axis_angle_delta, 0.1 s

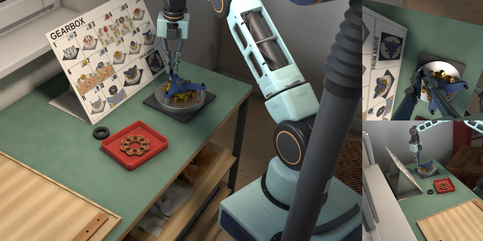R 651 -130 89, 0 1 -100, -68 -73 0, 9. Base. Camera -346 660 903, 59 -50 -63, -62 -78 4

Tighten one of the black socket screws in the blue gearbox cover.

position: 0.1 0.1 0.0; rotation: 0.00 0.00 -1.00 28.5; gripper: 0.0
base: 0.0 0.0 0.0
